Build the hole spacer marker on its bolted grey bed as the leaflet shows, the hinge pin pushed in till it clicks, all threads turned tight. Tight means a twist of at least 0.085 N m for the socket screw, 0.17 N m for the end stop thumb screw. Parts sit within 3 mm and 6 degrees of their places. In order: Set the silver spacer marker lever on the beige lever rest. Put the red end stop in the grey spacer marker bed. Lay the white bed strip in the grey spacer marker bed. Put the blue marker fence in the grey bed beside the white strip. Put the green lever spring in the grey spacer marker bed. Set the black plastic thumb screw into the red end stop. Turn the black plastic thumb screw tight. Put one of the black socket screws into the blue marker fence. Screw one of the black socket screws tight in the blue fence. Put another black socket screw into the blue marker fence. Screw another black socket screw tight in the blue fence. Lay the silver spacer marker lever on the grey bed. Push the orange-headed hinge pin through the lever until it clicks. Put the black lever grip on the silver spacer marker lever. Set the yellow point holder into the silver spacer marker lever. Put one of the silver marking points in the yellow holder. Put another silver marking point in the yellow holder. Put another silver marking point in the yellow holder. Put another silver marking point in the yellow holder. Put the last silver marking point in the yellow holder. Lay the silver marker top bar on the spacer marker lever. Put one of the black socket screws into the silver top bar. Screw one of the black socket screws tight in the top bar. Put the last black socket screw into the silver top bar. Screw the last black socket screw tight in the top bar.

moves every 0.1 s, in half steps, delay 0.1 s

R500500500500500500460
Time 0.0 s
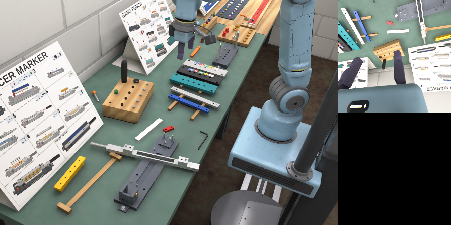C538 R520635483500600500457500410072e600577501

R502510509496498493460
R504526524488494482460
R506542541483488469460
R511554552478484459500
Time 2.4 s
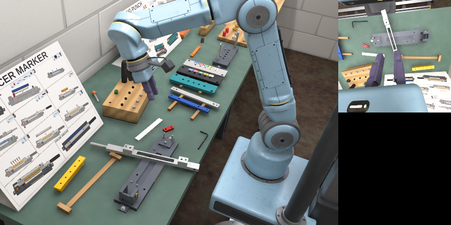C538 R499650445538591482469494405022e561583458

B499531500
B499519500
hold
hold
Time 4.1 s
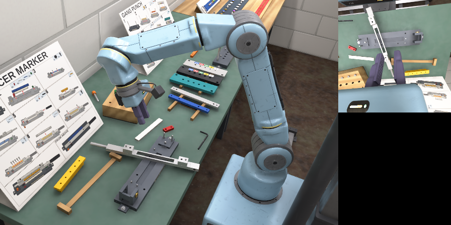C538 R495662435538591482469494405022e555594445

hold
hold
hold
R513518507503500505511
R525540515505498512500
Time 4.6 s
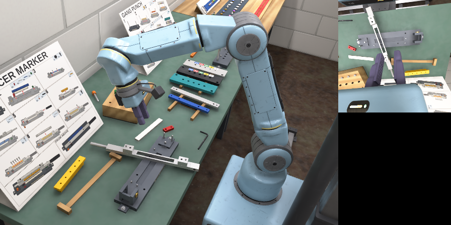C538 R495662435538591482469494405022e555595445

R534568521509496521500
R531592523512494526500
R530604520512494526500
R528604520511494528500
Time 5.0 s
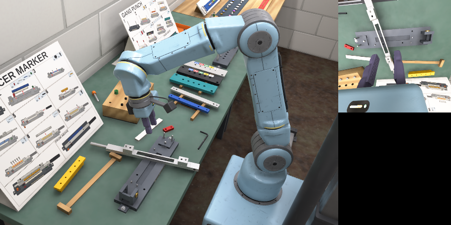C538 R501676439526596488472495404033e562592444

R528600520513494528500
R530594520511496528500
R528574520509496523500
R526548519508496517500
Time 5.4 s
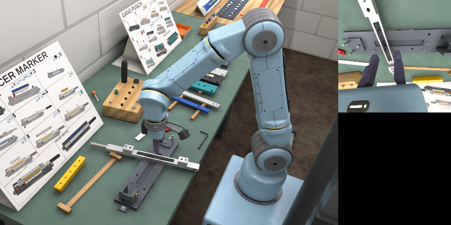C538 R507698443506600497477498403033e564592444

R516522510504498509500
hold
hold
hold
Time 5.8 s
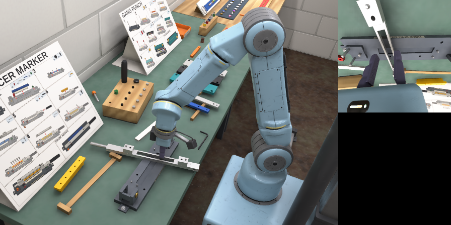C538 R511705446498600499478499402033e565591444

R475510508
R450520516
R446532519500500498500
R459538514
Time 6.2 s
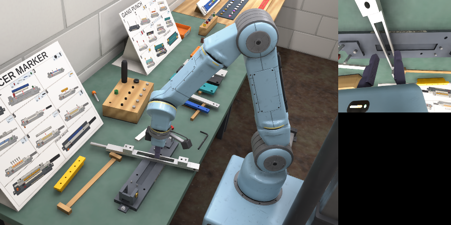C538 R506707447499600500478499402033e559593445

R477536509
R493526504
R501512502
R500506502
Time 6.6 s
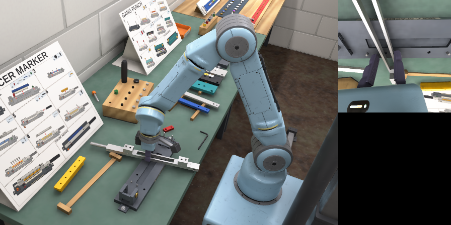C538 R500714449499600500478500402033e549598446

R500504502
hold
hold
hold
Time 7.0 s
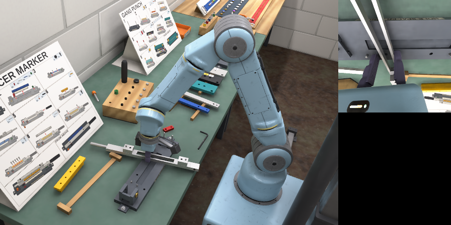C538 R500715450499600500478500402033e549598447

R502500500500500500467
hold
R500500500
hold
hold
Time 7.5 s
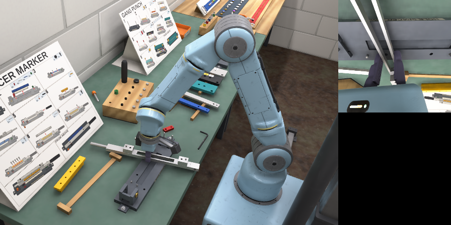C538 R500715450499600500478500402024e549598447

hold
hold
hold
R500490500
R498478500500504500500
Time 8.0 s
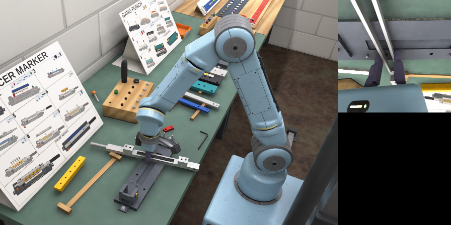C538 R500715450499600500478500402024e549598447

R491462496500526500500
R477450492502550500500
R457452483502570500500
R438462476500582500500
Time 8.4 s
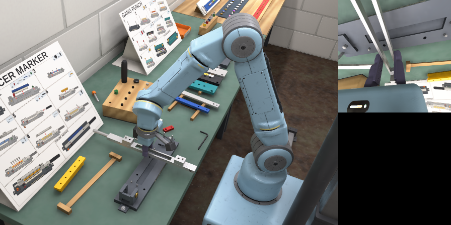C538 R497707449499600501453500411024e553596444

R426474473500588500500
R426482473500586500500
R425492470500588500500
R423500472500590500500
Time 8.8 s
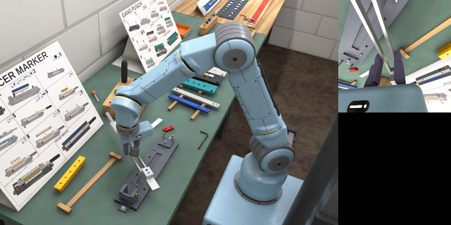C538 R481701442500600501408500460024e547599437

R426508473500586502500
R428514473500586502500
R430526474500582500500
R440538476500568500500
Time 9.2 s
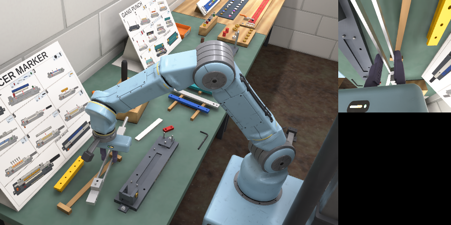C538 R465704436500600500403500525024e535608428

R458544485500542502500
R477540492
R492524498500500500500
hold
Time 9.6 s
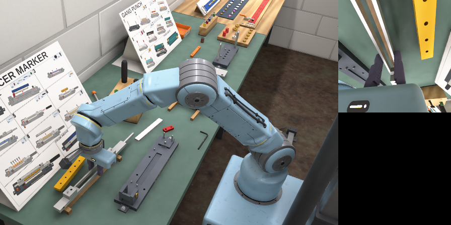C538 R457713432500600500413500549024e526618422

hold
hold
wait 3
R501498502
hold
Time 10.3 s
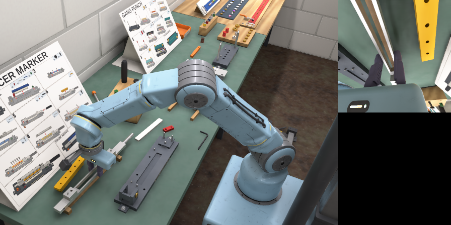C538 R457713433500600500413500549024e526618422

hold
hold
R500500500
R500504498500502502500
R500508498
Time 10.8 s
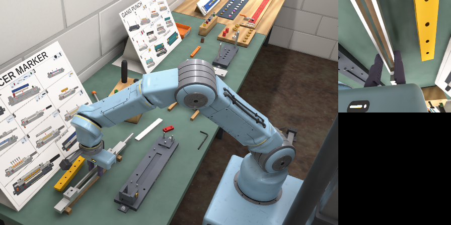C538 R457713433499600500413499549024e526618422

R500508500
hold
R500500500
hold
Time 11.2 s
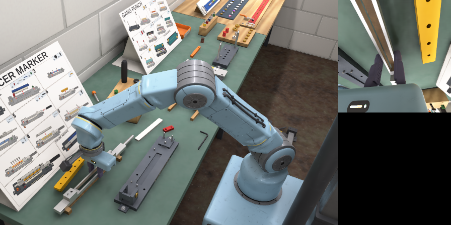C538 R457715433499600500413499550024e525619422

hold
hold
R500502500500500500510
R500502500500500500508
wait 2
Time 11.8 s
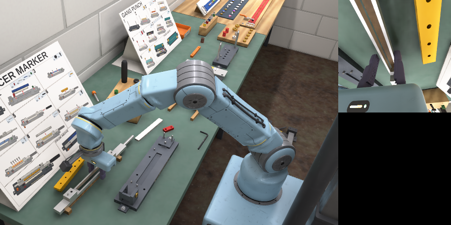C538 R457715433499600500413499550032e525619422

hold
R500498502
R499492506
R499482504
R501472504
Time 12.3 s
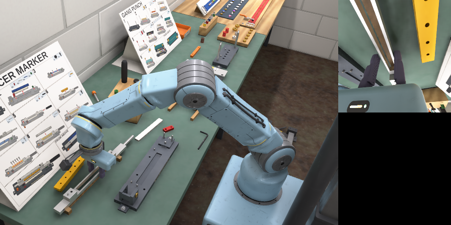C538 R457714433499600500413499550032e525619422

R513458514500504500500
R528450528500508500500
R548454547500512500500
R560464563500514498500
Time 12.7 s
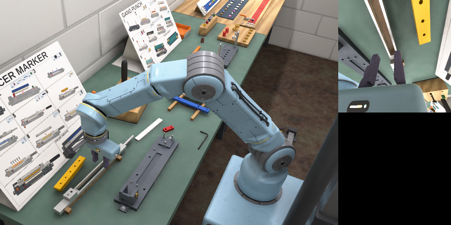C538 R461705438499600500415499553032e530613424

R570472574500514498500
R573480577500514500500
R573488577500514500500
R573492577500514498500
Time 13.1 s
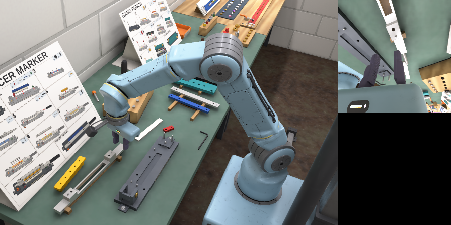C538 R476699454499600500421499562032e540604431

R573496577500514498500
R572500574500514500500
R573504577500514500500
R575506577500514500500
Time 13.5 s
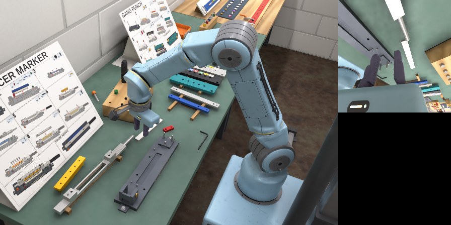C538 R492699471499600500428499570032e548599438

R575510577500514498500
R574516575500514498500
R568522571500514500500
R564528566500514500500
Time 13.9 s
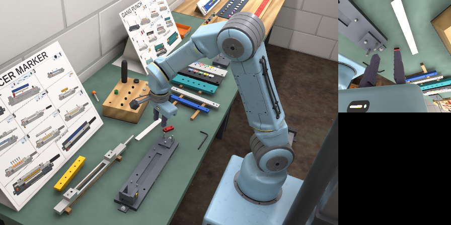C538 R508702488499600500436500577032e553596445

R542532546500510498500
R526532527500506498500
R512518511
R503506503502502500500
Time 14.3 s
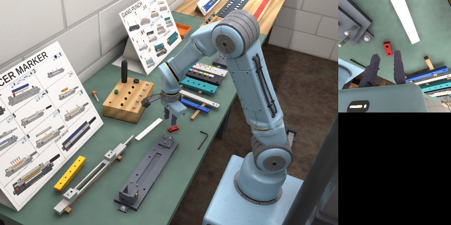C538 R516708497500600500441500581032e551598452

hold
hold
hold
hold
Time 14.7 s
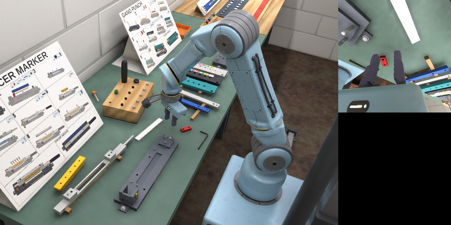C538 R516708497500600501442499581032e551598452

R516500502500504500493
R536500503500508500500
R553500503500512500500
R561500503500516500500
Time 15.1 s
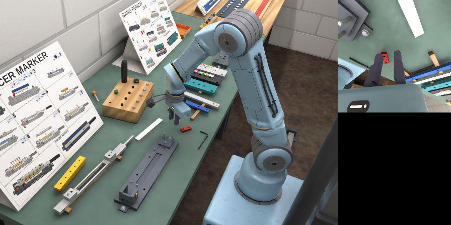C538 R521708498500600501445499584025e552597452

R554500506500514500500
R540500504498510500500
R520500501
hold
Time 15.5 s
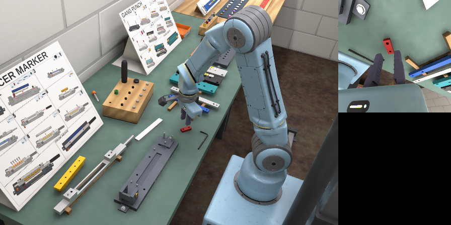C538 R532708499500600500453500588025e558594453

hold
hold
R508512502
R515524504
R515530504
